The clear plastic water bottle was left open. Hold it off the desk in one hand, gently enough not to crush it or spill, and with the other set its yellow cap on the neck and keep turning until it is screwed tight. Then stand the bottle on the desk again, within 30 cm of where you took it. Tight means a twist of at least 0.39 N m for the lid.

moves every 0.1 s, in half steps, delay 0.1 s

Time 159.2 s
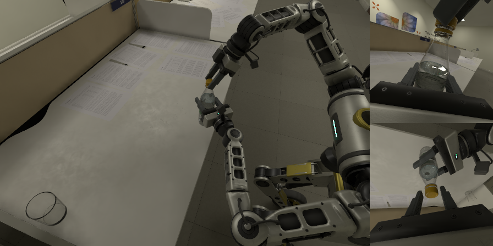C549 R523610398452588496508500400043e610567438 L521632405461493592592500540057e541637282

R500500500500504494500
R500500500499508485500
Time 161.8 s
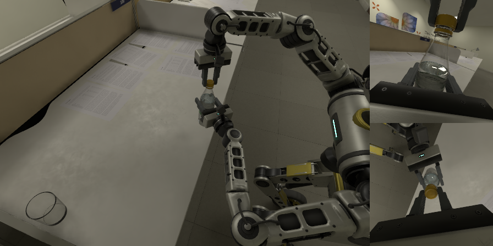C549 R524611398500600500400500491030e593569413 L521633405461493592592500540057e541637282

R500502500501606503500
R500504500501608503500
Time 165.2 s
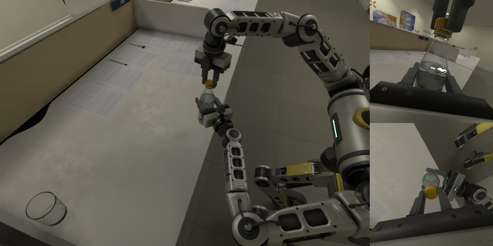C549 R524612398500600502575501434031e593568411 L521633405463494593593499537058e541636282

R501500498498530499500
R503500499499518497500
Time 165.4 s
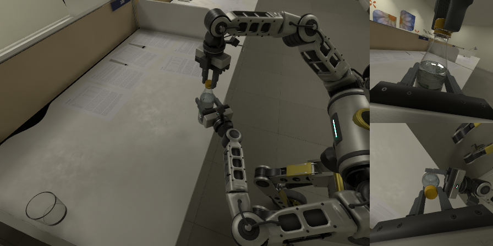C549 R523611398500600501566501425031e593568411 L521632405462493592593499538057e541636282

hold
hold
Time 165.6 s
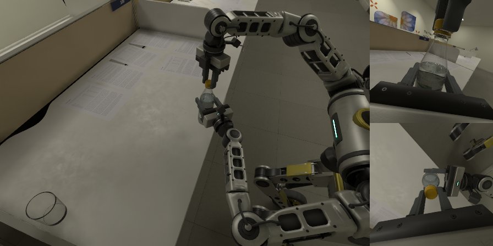C549 R523611398500600501562501422031e593568411 L521632405462493592592499538057e541636282

hold
R503502499498526499500
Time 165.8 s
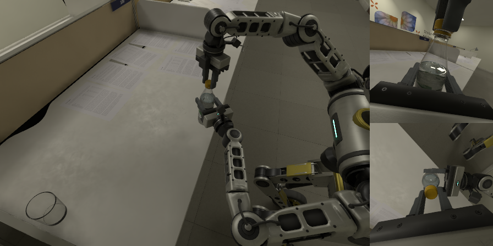C549 R523612398500600501562501422031e593568411 L521632405462493592592499538057e541636282

R503500499498548499500
R502500501501536498500
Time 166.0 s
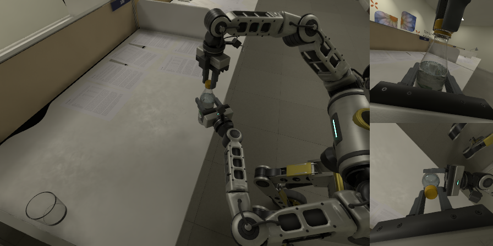C549 R523612398500600501552500415031e594567411 L521632405462493592592499538056e541636282

hold
R500500500500498500500 L500498500500500500500
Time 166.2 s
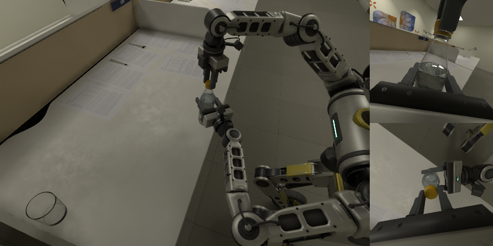C549 R524612398500600501545501411031e593568411 L521632405463493593593499537056e541636282

hold
L502498501
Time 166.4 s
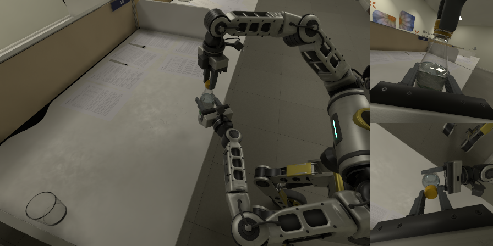C549 R523612398500600501546501411031e593568411 L521632405463493593593500537056e541636282

hold
L502498501501500498504
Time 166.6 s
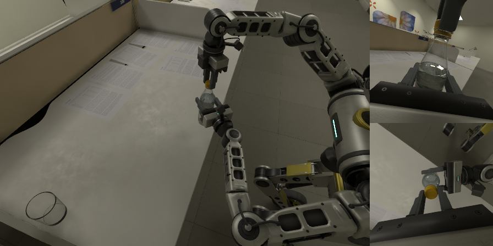C549 R523612398500600501546501411031e593568411 L521632405463493593593499537056e541636282

R500500500500500500511
hold
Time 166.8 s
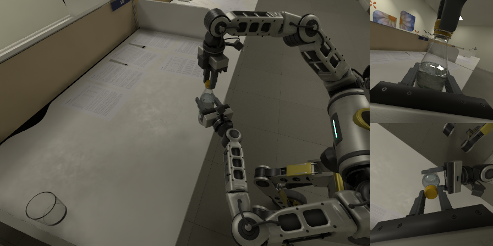C549 R524612398501600501546501411031e593568411 L521632405463493593593499537056e541636282

hold
hold
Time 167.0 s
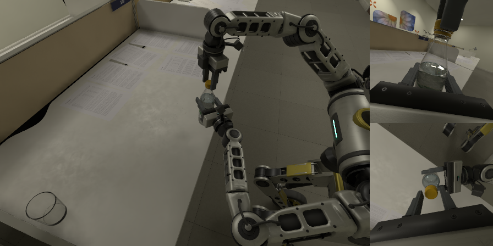C549 R523612398501600501546501411042e593568411 L521632405463493593593499537056e541636282

R502498501500490500500
R503498499500452500500
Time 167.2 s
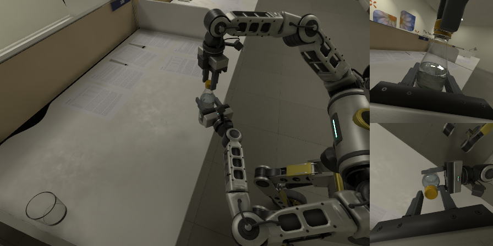C549 R523612398500600501547501412042e593568411 L521632405463493593593499537056e541636282

R501500498500414500500
R500500500500400500500
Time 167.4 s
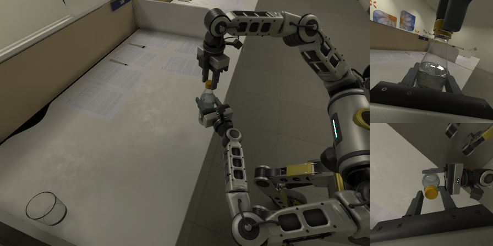C549 R524612398500600501567500425042e593568412 L521632405463493593593499537056e541636282

R500500500501398498500
R502500501501398498500
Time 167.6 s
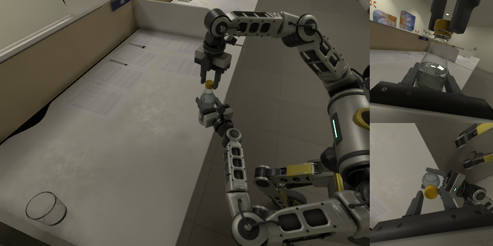C549 R524612398500600501590500456042e593569413 L522632405463493593593499537056e541636282

R503500499500406500500
R502500501500444500500
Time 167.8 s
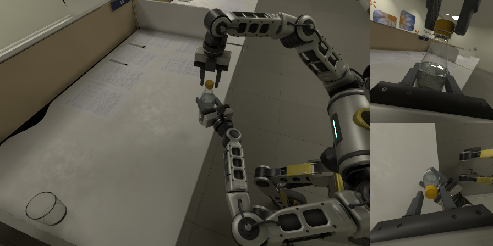C549 R524612398500600501600500493042e593570415 L521632405463493593593499537056e541636282

R500500500500482500478
hold
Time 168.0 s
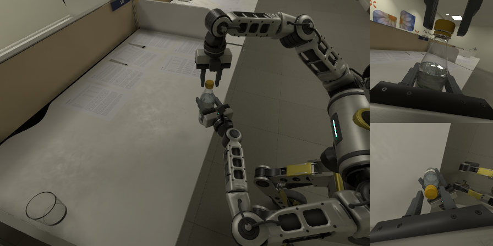C549 R524612398500600501600500509042e592570415 L522632405463493593593499537056e541636282

hold
hold
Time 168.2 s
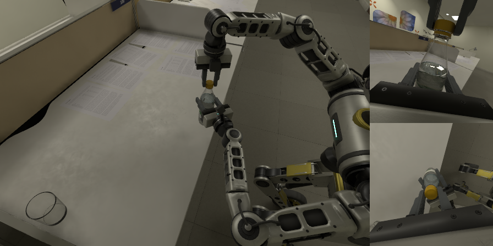C549 R524612398500600501600500509031e592570415 L521632405463493593593499537056e541636282

hold
hold
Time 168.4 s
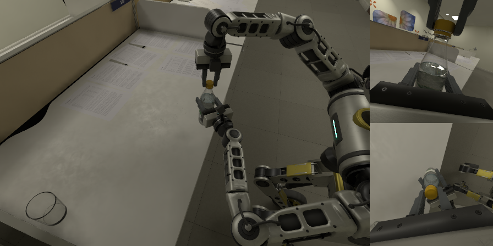C549 R524612398500600501600500509031e592570415 L522632405463493593593499537056e541636282

R501500498500518500500
R501500498500534500500
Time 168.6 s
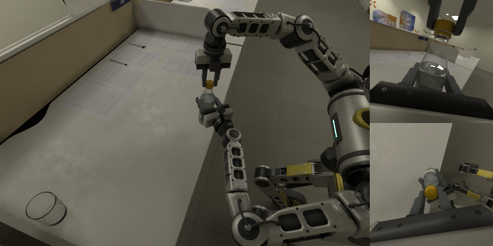C549 R524612398500600501600500508031e593570415 L522632405463493593593498537056e541636282

R498500499500536500500 L498498499499496502500
R497498501500530500500 L498498499
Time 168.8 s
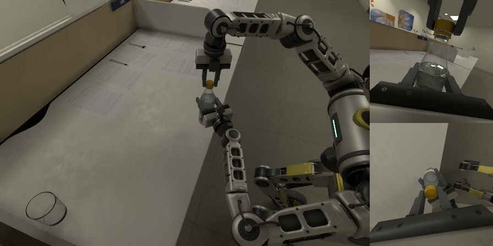C549 R524612398501600502600500495031e592570414 L522632405465493593593499535056e541636282

R500500500499520502500
hold
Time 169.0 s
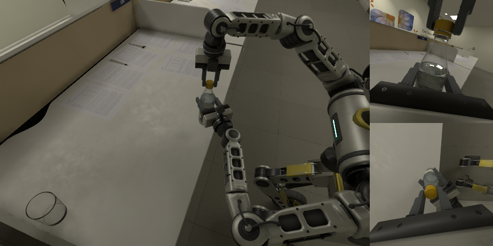C549 R524612398501600501599499487031e593570414 L522632405465493593594499535056e541636282

hold
hold
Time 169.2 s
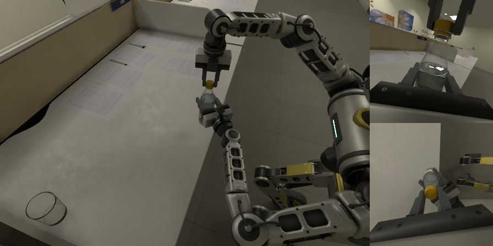C549 R524612398500600501599500487030e593570414 L522632405465493593594499535056e541636281

R498500499500506500526
hold
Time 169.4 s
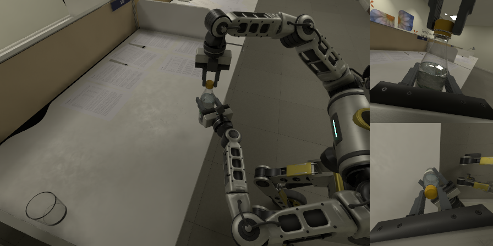C549 R524612398500600501599500487030e593570414 L522632405465493593594499535056e541636282

R500500500
R502498501500502500500
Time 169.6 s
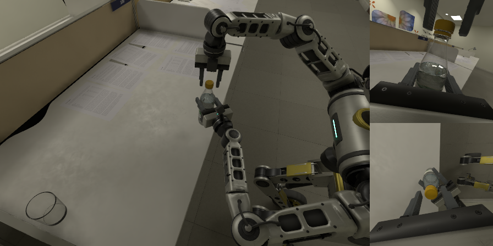C549 R524612398500600501599500485056e592570414 L521632405462493592593499538056e541636282

R500492500
R501484498
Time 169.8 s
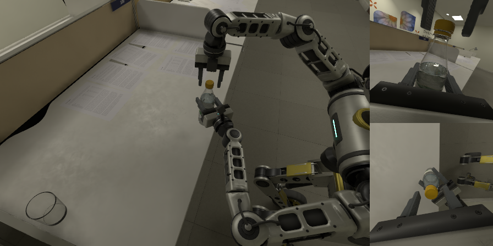C549 R524611398500600501599500484056e592570414 L521632405462493592593499538056e541636282

R509472499 L497498497
R523458500 L488498492502498501500
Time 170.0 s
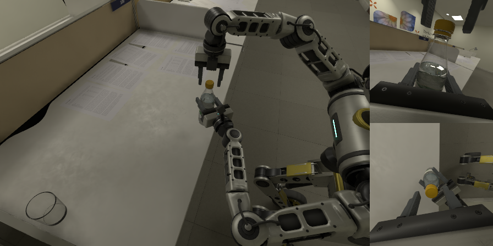C549 R524609398500600501599500484056e593569413 L521632405462493592593499538056e541636282

R536450500 L475500485502494501500
R545452498e539462511 L467504478502490501500
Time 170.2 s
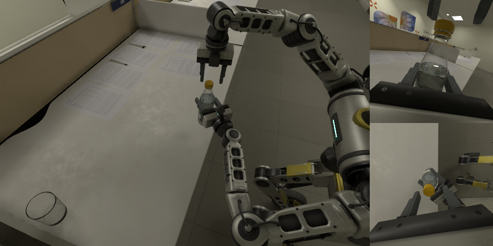C549 R527604398500600501599500484056e596566414 L520632404461493592592499539056e542637281

R545460498 L460508474501488503500
R537474498 L458516473501490503500
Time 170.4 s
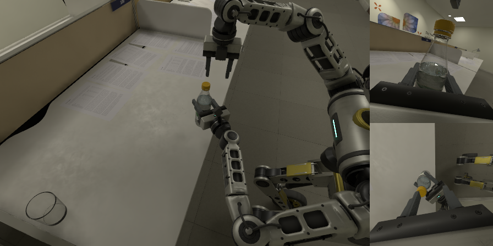C549 R532599397500600501599500484056e600562415 L516633401458492590590499543056e543639279

R523488500 L463522477502492501500
L476526483502494501500
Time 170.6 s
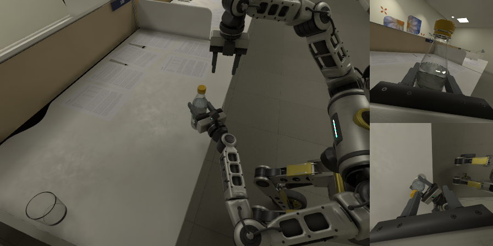C549 R536597397500600501599500484056e603560417 L511635398454491589589500546056e544641278

L486524491
L494520498
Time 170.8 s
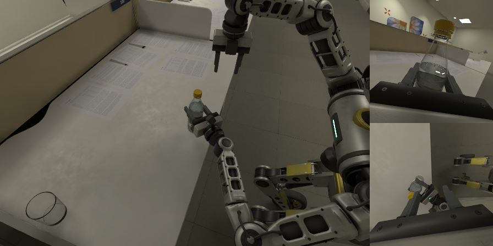C549 R536597397500600501599500484056e603560417 L509638397453491588588500548056e545644277

L498512499
L500506500
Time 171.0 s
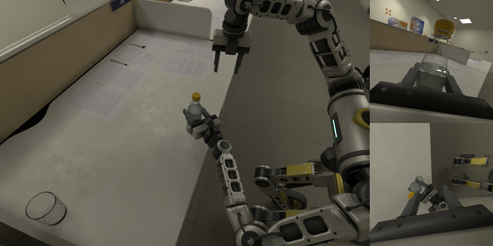C549 R536597397500600501599500484056e603560417 L508640397453491588588500547056e546646277

L502502501
hold
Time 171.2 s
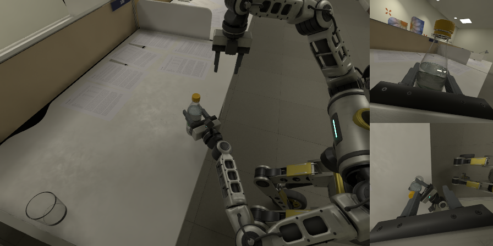C549 R536597397500600501599500484056e603560417 L508641397453491588588500548056e546646277

hold
L500502500501500498536
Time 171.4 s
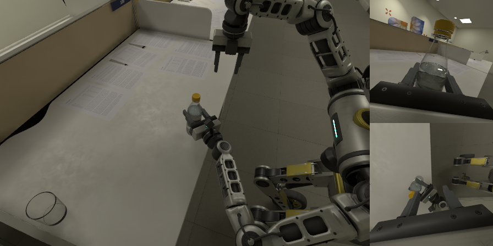C549 R536597397500600501599500484056e603560417 L508641397453491588588500548056e546646277

hold
hold
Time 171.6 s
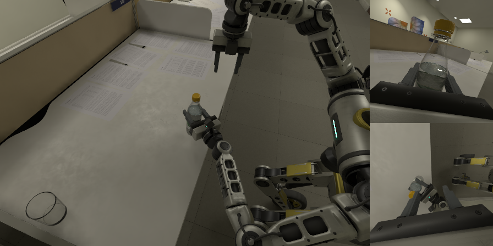C549 R536597397500600501599500484056e603560417 L508641397453491588588500547079e546646277

hold
L504500495
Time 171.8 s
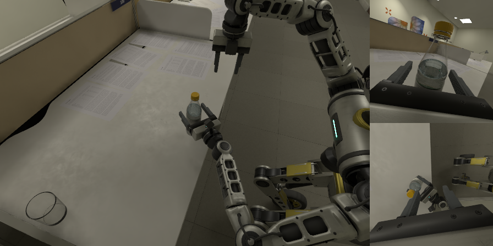C549 R536597397500600501599500484056e603560417 L508641397453491588588499547092e546646277

L508500488
L513500473
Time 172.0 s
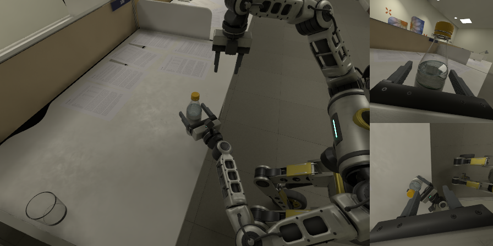C549 R536597397500600501599500484056e603560417 L509641396453491588588499547092e546646276

L523498457
L530496443
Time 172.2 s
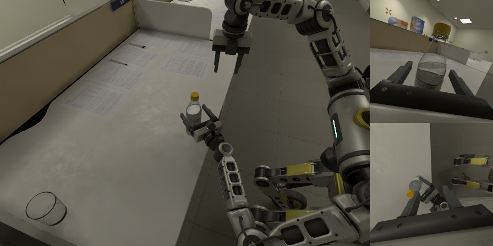C549 R536597397500600501599500484056e603560417 L511641392452491588588499548092e547646271

L538498431
L538498431
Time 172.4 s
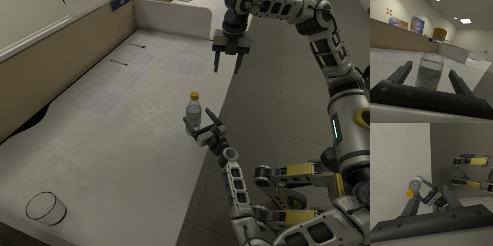C549 R536597397500600501599500484056e603560417 L514641385453491588588499548092e550645263

L533496439
L526498454
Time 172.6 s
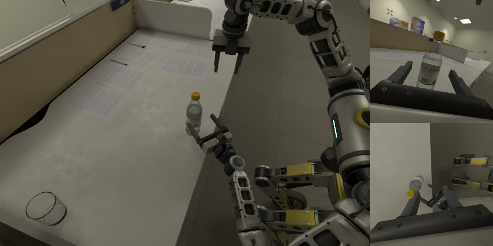C549 R536597397500600501599500484056e603560417 L519640378452491587588499548092e553644256

L517498468e515490469
L510498482e508492484
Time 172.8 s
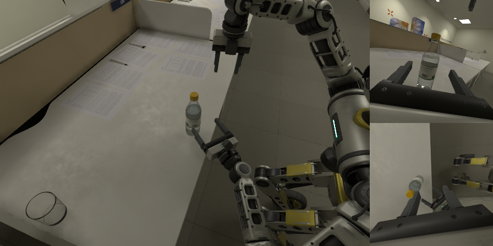C549 R536597397500600501599500484056e603560417 L521640373452491588588499548092e555643252

Le502496494
hold
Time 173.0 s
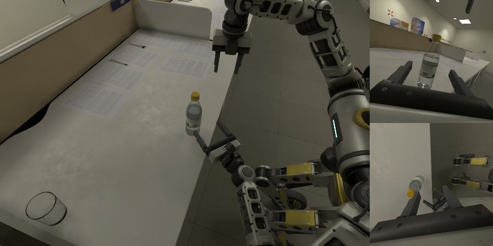C549 R536597397500600501599500484056e603560417 L522640371453491588588499548092e555643252

hold
hold
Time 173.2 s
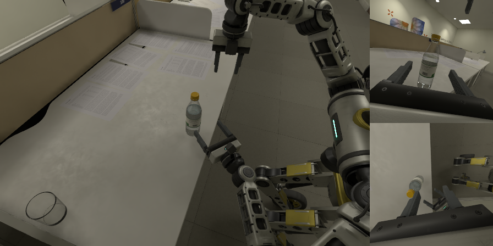C549 R536597397500600501599500484056e603560417 L522640372453491588588499548092e555643252

hold
hold
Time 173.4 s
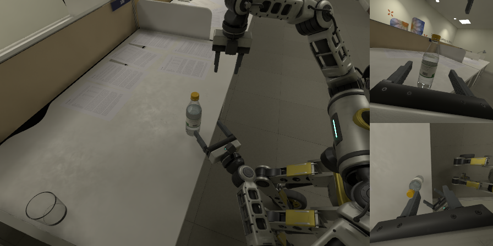C549 R536597397500600501599500484056e603560417 L522640372453491588588499548092e555643252

hold
hold
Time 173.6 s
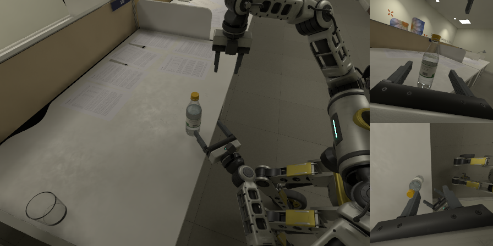C549 R536597397500600501599500484056e603560417 L522640372453491588588499548092e555643252

hold
hold
